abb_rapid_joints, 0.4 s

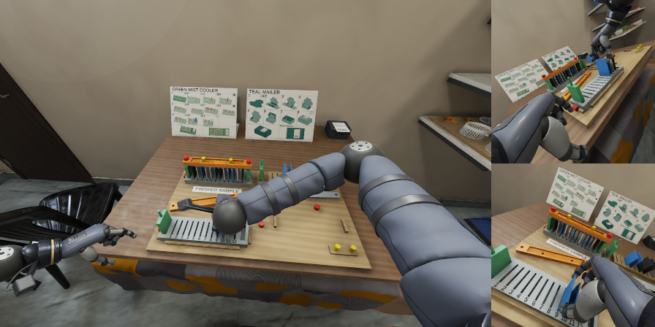R joints 83 20 -105 119 36 -84 128, 463 20 920, 7 27 -96, 97 -26 -1, 34, tips 15 13 124, 15 79 125, 7 45 63, -10 42 56, -22 42 51. L joints 4 78 -29 101 138 -38 -66, 436 315 882, 2 -43 -90, -69 65 -32, 47, tips 15 -4 124, 15 -88 126, 6 -43 74, -10 -40 66, -22 -39 59. Torso joints 718. Base. Head -10 41. Camera 133 -15 1437, 74 -13 -66, -18 -98 0
T_ROB_R: MoveAbsJ [83.2,20.0,-105.4,118.6,36.0,-84.0,128.2], vmax, fine, tool0;
T_ROB_R: g_MoveTo 34.2;
T_ROB_R: Set_thumb [15.4,12.7,124.5];
T_ROB_R: Set_index [15.3,78.7,125.4];
T_ROB_R: Set_middle [6.7,44.9,62.6];
T_ROB_R: Set_ring [-9.8,42.3,56.2];
T_ROB_R: Set_little [-22.0,41.8,50.6];
T_ROB_L: MoveAbsJ [3.6,77.8,-28.9,100.9,137.8,-38.3,-65.9], vmax, fine, tool0;
T_ROB_L: g_MoveTo 46.5;
T_ROB_L: Set_thumb [14.6,-4.4,124.4];
T_ROB_L: Set_index [14.5,-88.4,125.5];
T_ROB_L: Set_middle [6.2,-43.4,74.0];
T_ROB_L: Set_ring [-9.9,-40.2,65.9];
T_ROB_L: Set_little [-21.6,-39.2,59.4];
Set_torso [717.5];
Set_base [0.0,0.0,0.0];
Set_head [-10.2,41.3];

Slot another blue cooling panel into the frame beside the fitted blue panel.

T_ROB_R: MoveAbsJ [81.9,19.8,-106.1,117.9,34.5,-83.5,128.5], vmax, fine, tool0;
T_ROB_R: g_MoveTo 18.7;
T_ROB_R: Set_thumb [16.1,25.4,123.3];
T_ROB_R: Set_index [16.3,67.0,124.2];
T_ROB_R: Set_middle [6.7,45.0,62.6];
T_ROB_R: Set_ring [-9.9,42.4,56.1];
T_ROB_R: Set_little [-21.4,41.0,51.1];
T_ROB_L: g_MoveTo 46.7;
T_ROB_L: Set_thumb [14.5,-4.5,124.4];
T_ROB_L: Set_index [14.6,-89.2,125.5];
T_ROB_L: Set_middle [6.2,-43.8,73.5];
T_ROB_L: Set_ring [-9.9,-40.2,65.5];
T_ROB_L: Set_little [-21.4,-39.2,59.4];
